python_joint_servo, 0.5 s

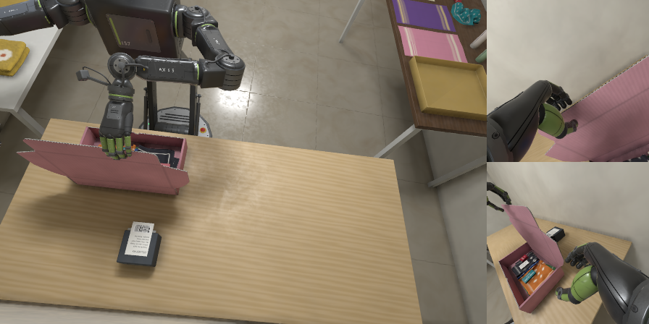R joints 87 63 -87 55 147 -79 -21, 524 -366 264, -32 69 -65, 91 42 -1, 55, tips 15 12 124, 21 82 125, 4 82 125, -12 83 122, -28 85 109. L joints 103 30 -81 101 52 -84 70, 577 73 377, 31 0 -95, -95 1 -31, 33, tips 15 -23 124, 21 -70 125, 4 -71 125, -12 -70 122, -28 -73 109. Torso joints 434. Base. Camera 910 390 1082, -43 5 -90, -8 99 10
right.servo_j([1.524, 1.091, -1.522, 0.957, 2.558, -1.382, -0.365])
right.gripper.move(0.055)
right.move_thumb(0.015, 0.012, 0.124)
right.move_index(0.021, 0.082, 0.125)
right.move_middle(0.004, 0.082, 0.125)
right.move_ring(-0.012, 0.083, 0.122)
right.move_little(-0.028, 0.085, 0.109)
left.servo_j([1.806, 0.519, -1.418, 1.767, 0.911, -1.467, 1.222])
left.gripper.move(0.033)
left.move_thumb(0.015, -0.023, 0.124)
left.move_index(0.021, -0.070, 0.125)
left.move_middle(0.004, -0.071, 0.125)
left.move_ring(-0.012, -0.070, 0.122)
left.move_little(-0.028, -0.073, 0.109)
torso.move(0.434)
base.move(0.000, 0.000, 0.000)

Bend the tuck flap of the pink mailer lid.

right.gripper.move(0.056)
right.move_thumb(0.015, 0.011, 0.124)
left.servo_j([1.774, 0.533, -1.437, 1.811, 0.848, -1.454, 1.261])
left.gripper.move(0.030)
left.move_thumb(0.015, -0.024, 0.124)
left.move_index(0.022, -0.069, 0.125)
left.move_middle(0.004, -0.069, 0.125)
left.move_ring(-0.012, -0.071, 0.122)
left.move_little(-0.028, -0.072, 0.109)
